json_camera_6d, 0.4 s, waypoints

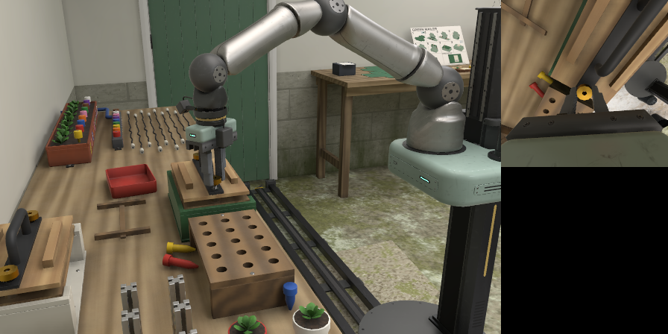R -78 22 1029, 3 94 33, 61 -28 74, 27. Camera 486, -3 -94 -33
{"arm": {"position": [-0.078, 0.022, 1.029], "rotation": [-0.792, -0.178, 0.584, 0.610, -0.277, 0.743], "gripper": 0.027}}

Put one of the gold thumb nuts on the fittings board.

{"arm": {"position": [-0.077, -0.064, 1.022], "rotation": [-0.618, -0.243, 0.748, 0.786, -0.226, 0.576], "gripper": 0.022}}
